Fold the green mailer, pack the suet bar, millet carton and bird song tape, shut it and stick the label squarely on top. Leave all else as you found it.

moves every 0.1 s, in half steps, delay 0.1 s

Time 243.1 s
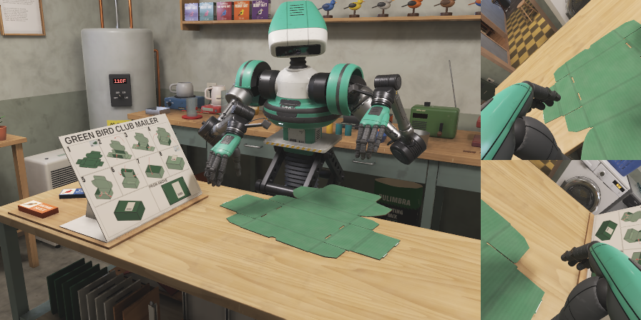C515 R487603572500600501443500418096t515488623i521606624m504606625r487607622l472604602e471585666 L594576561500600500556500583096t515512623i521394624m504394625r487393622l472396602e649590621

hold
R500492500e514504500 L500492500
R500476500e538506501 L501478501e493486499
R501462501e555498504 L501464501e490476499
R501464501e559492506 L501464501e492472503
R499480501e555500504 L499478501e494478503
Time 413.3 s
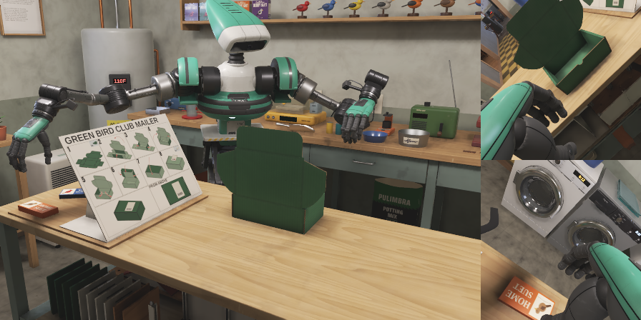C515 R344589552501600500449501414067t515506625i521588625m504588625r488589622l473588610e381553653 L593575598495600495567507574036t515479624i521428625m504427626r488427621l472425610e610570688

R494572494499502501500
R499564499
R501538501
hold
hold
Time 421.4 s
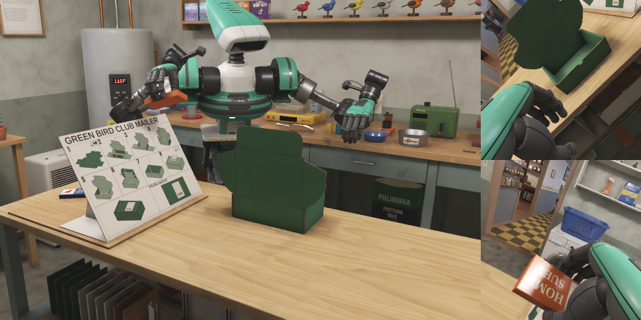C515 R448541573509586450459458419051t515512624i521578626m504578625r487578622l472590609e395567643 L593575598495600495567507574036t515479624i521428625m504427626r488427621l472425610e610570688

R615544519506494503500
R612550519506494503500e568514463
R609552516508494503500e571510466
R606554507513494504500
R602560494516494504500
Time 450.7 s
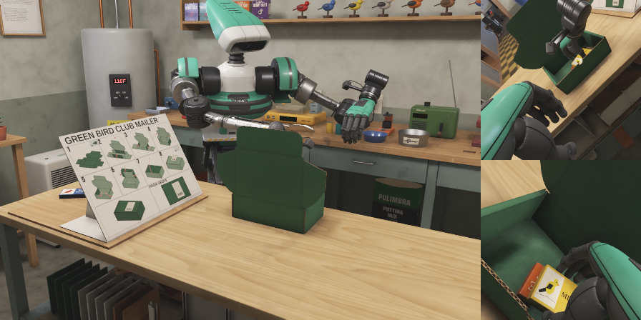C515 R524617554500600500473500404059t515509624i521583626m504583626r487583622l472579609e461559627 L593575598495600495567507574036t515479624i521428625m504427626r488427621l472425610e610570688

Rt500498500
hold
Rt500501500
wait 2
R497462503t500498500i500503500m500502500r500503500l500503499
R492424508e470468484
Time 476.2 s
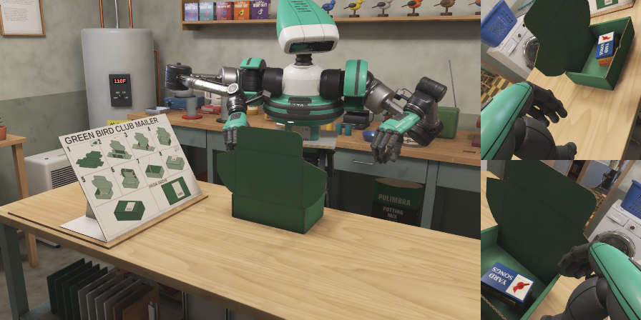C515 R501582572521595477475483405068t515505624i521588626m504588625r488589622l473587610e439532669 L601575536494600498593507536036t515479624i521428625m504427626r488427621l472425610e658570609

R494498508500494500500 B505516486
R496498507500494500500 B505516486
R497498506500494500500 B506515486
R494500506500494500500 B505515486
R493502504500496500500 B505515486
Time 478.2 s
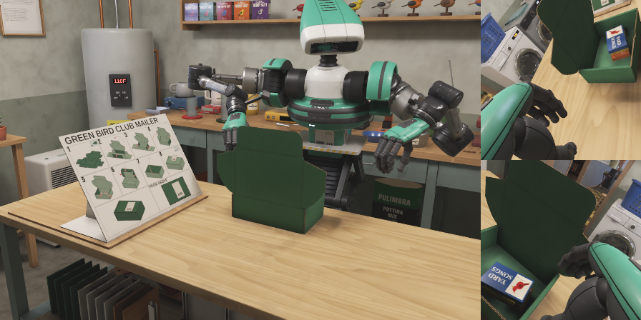C515 R501582572521595477475483405068t515505624i521588626m504588625r488589622l473587610e458534682 L597575514493600499598507520036t515479624i521428625m504427626r488427621l472425610e665570576

R499498504500496500500 B502508493
R499498504 B502507493
R496500504500498500500 B502507494
R497500503500498500500 B502506495
R497500503500498500500 B502506495
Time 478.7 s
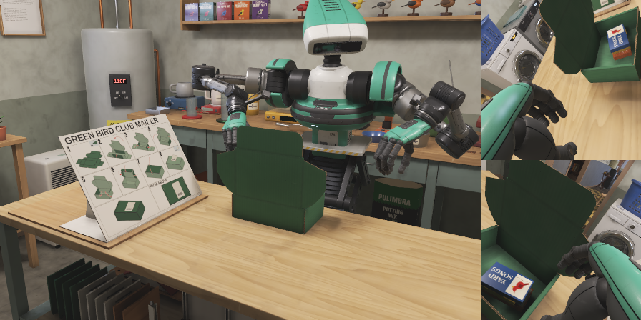C515 R501582572521595477475483405068t515505624i521588626m504588625r488589622l473587610e462534684 L597575511493600499598507518036t515479624i521428625m504427626r488427621l472425610e666570571

R499500501500498500500 B502505495
R500500503 B502505496
R499500501500498500500 B501504497
B501503497
R499498501 B501502497
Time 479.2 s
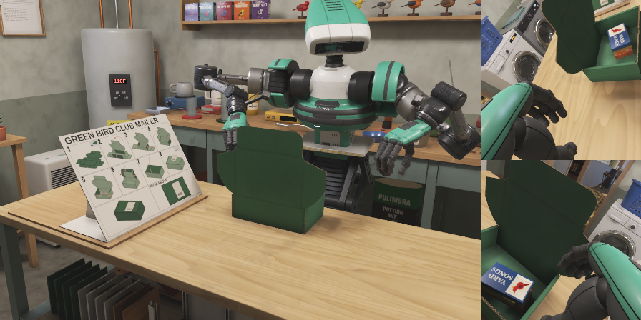C515 R501582572521595477475483405068t515505624i521588626m504588625r488589622l473587610e464534684 L596575509493600500598507516036t515479624i521428625m504427626r488427621l472425610e666570568

B501502498
R499500501
B500501499
hold
hold
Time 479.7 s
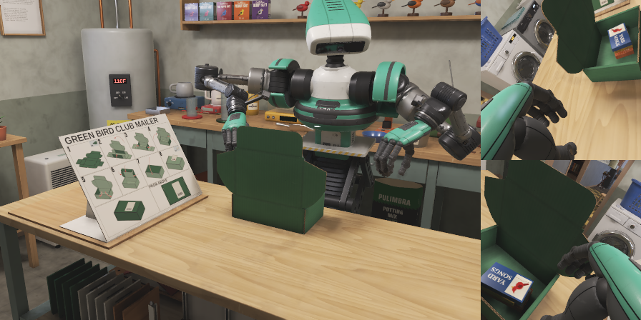C515 R501582572521595477475483405068t515505624i521588626m504588625r488589622l473587610e464534685 L596575509493600500599507516036t515479624i521428625m504427626r488427621l472425610e666570567

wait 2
R500502500 L500502500
Re501494499 Le501494504
Re501484499 Le503488508
Re503476497 Le503480511
Re503472497 Le503476514
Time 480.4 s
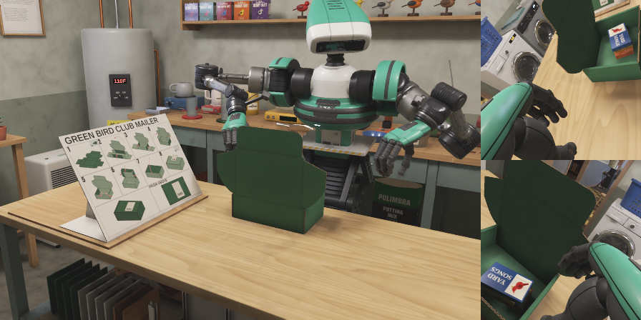C515 R501582572521595477475483405068t515505624i521588626m504588625r488589622l473587610e465532685 L596575508493600499599507516036t515479624i521428625m504427626r488427621l472425610e666568569

Re504470496 Le503472517
Re504468496 Le503472517
Re504470496 Le503474514
R500500500e504474496 L499502501e501476513
Re503480497 L499498501e501480510
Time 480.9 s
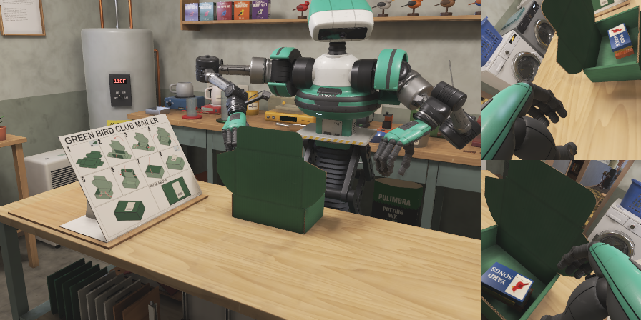C515 R501582572521595477475483405068t515505624i521588626m504588625r488589622l473587610e466524684 L596576509493600500599506516036t515479624i521428625m504427626r488427621l472425610e667561572

R500496500e503484497 Le501484507
Re501494499
R500498500
hold
hold
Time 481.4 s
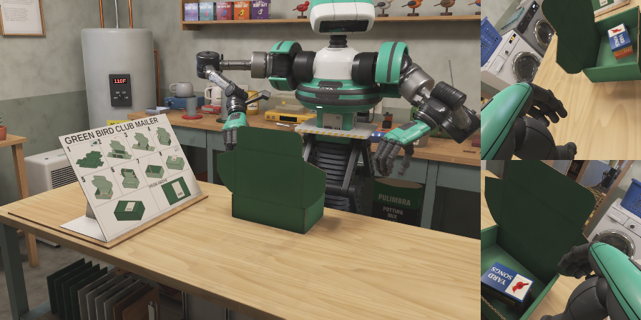C515 R501582572521595477475483405068t515505624i521588626m504588625r488589622l473587610e466522683 L596576509494600500599506516036t515479624i521428625m504427626r488427621l472425610e667559573

hold
hold
Re500514503
Re500530508
Re501540510
R501498499e503538506
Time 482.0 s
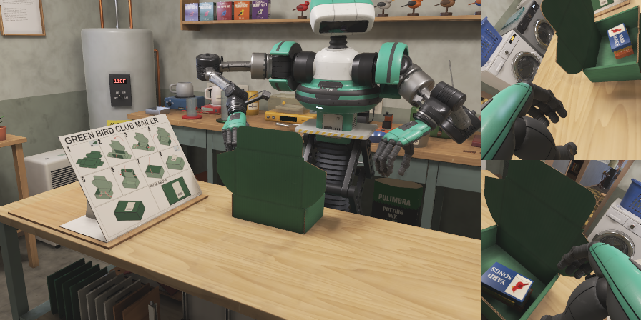C515 R501582572520595477475483405068t515505624i521588626m504588625r488589622l473587610e466527684 L596575509493600500599506516036t515479624i521428625m504427626r488427621l472425610e667559573

Re503538508
Re504538507
R500498500e506538508
Re507540507
R500498500499500499500e508540506
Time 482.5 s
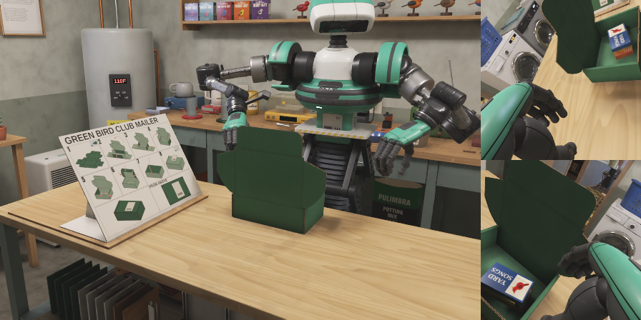C515 R501582572520595478475483405068t515505624i521588626m504588625r488589622l473587610e467537686 L596575509493600499599507516036t515479624i521428625m504427626r488427621l472425610e667559573

Re510542504
Re513544504
Re514546503
Re517550503
Re520554500
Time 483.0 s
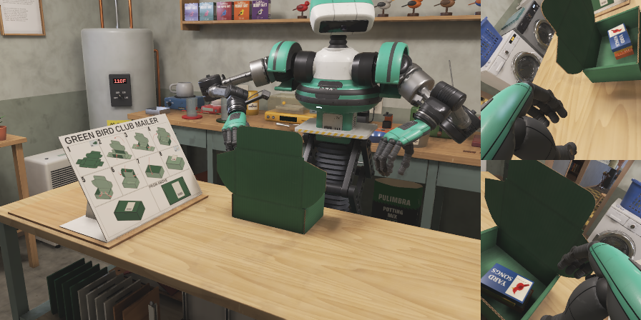C515 R501582572521595477475483405068t515505624i521588626m504588625r488589622l473587610e471549687 L596575509493600499599507516036t515479624i521428625m504427626r488427621l472425610e667559573

Re524556499
Re521546499
R500498500
hold
hold
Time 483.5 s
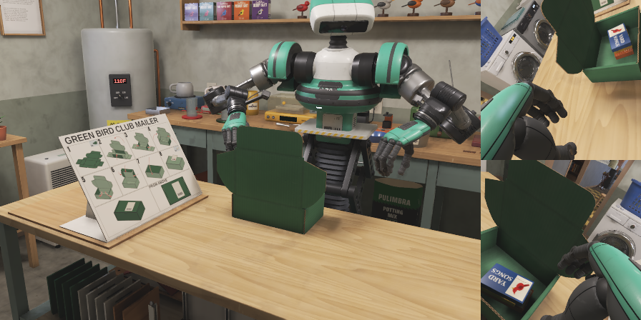C515 R501582572521595477475483405068t515505624i521588626m504588625r488589622l473587610e475557687 L596575509493600499599507516036t515479624i521428625m504427626r488427621l472425610e667559573

hold
R489500500500506494500 L470478507508480508500
R480500500500512492500 L441456514517460514500
R475500500500514489500 L426444520520450517500
R476498499501512487500 L425444521521450518500
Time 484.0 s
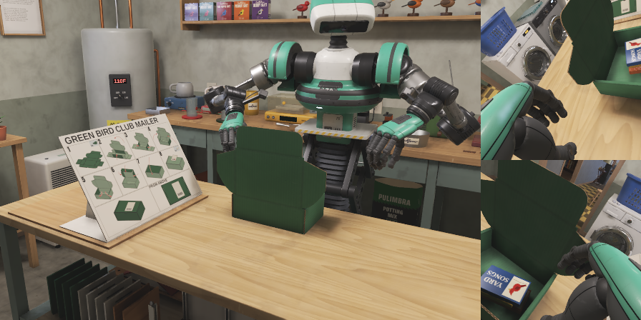C515 R498582572524594476468484407068t515505624i521588626m504588625r488589622l473587610e475557688 L586568511485599506592512538036t515479624i521428625m504427626r488427621l472425610e664560572

R476498499501512487500 L426444523521450518500
R477500497500514489500 L425444521521450518500
R476500499500514489500 L425446521520450520500
R476500499501512487500 L425448521518452518500
R476500499501512487500 L422454524516458513500
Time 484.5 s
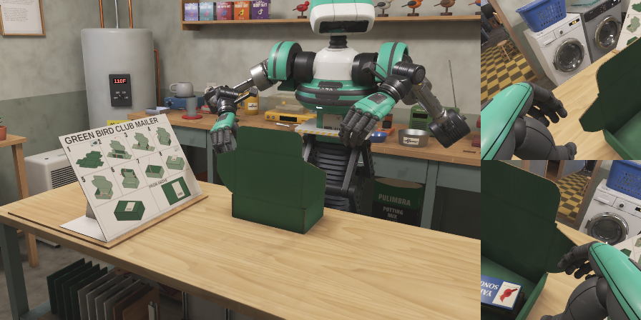C515 R492582571532591474456489411068t515505624i521588626m504588625r488589622l473587610e475557689 L565554517464593512563514576036t515479624i521428625m504427626r488427621l472425610e655562570

R476498499500514489500 L417458527511466508500
R476500499501514490500 L409468528504474504500
R477500500501512490500 L402474530499484499500
R479500499500512489500 L395482531494494492500
R476500499501514487500 L392488534490500487500
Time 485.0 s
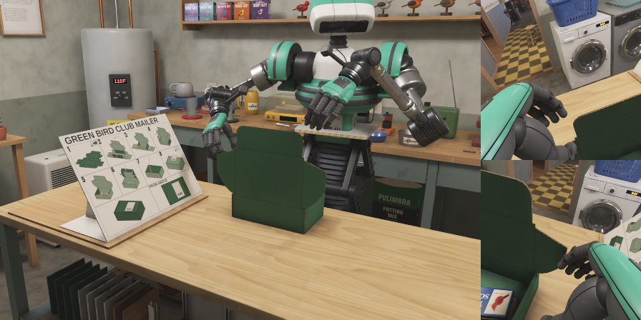C515 R486582571538588470445495417068t515505624i521588626m504588625r488589622l473587610e475557690 L541546523461592508547512588036t515479624i521428625m504427626r488427621l472425610e634558564

R476500499501514487500 L390492534487504484500
R479500499500512489500 L397494532487504484500
R486500500 L435496523492504492500
L476498510
hold
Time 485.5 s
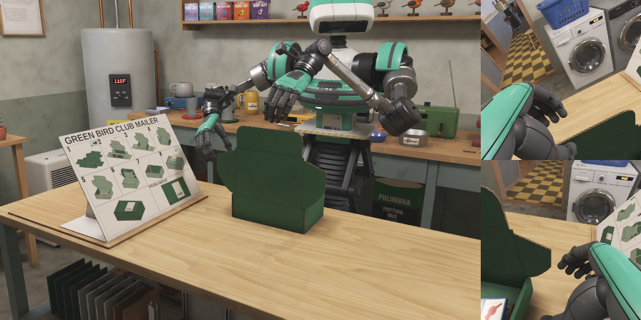C515 R481582571542585467438500421068t515505624i521588626m504588625r488589622l473587610e475557690 L521546530471596501550514585036t515479624i521428625m504427626r488427621l472425610e616552564

hold
hold
hold
L499518501t500495500i500504500m500505499r500504501l500504500
L499536501
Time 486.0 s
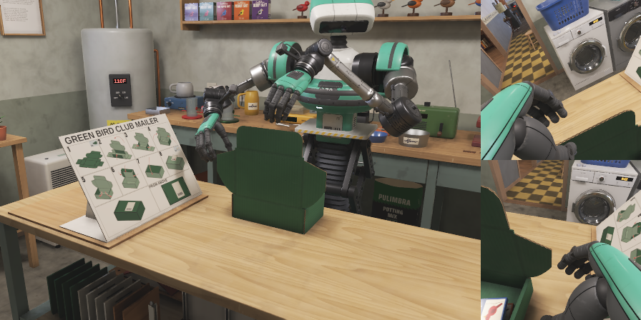C515 R482582571542585467438500421068t515505624i521588626m504588625r488589622l473587610e475557690 L521547529470596501550514585034t515478624i521429625m504428626r488428621l472425610e617552564

L500546503i500501500m500501500r500504500l500505500
L500546503t501487497i499505499m500503499
L499546501500498500500t500497500i500501500m500501500
L499542501t501492498i500505499m500503499
L499526501t500506502i500499501m500500501
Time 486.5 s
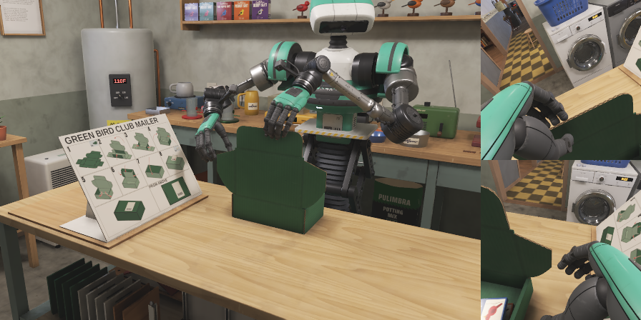C515 R482582570542585467438500421068t515505624i521588626m504588625r488589622l473587610e475557690 L521559530471596501550514586020t515468623i521434625m504433625r488432621l472430610e620558567

hold
hold
Lt500502500
Lt500496500i500504500m500503500r500502500l500503500
Lt500494500i500506500m500506500r500505500l500506500
Lt500494500i500506500l500506500
